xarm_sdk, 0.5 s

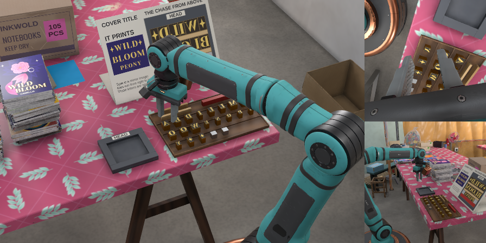R 421 151 186, 0 1 -100, 83 56 1, 35. Camera -857 647 1378, 69 -29 -66, -40 -92 -1
arm.set_servo_cartesian([421.4, 150.9, 185.8, 179.7, -0.4, 124.4])
arm.set_gripper_position(270)

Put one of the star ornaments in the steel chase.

arm.set_servo_cartesian([439.0, 83.1, 142.7, 179.8, -0.3, 98.9])
